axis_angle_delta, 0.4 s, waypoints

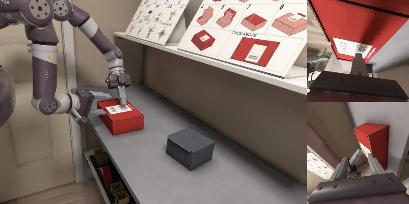R 441 -65 120, 93 25 -26, -30 16 -94, 60. L 543 -14 92, -2 -58 -82, 100 -2 -1, 0. Base. Camera 189 -820 454, 50 79 -37, 86 -51 7

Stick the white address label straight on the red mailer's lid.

right position: -0.5 -10.2 3.2; rotation: 0.78 0.63 0.01 17.8; gripper: 6.0
left position: -1.8 0.0 -1.0; rotation: 0.11 0.67 -0.73 0.2
base: 0.0 0.0 0.0
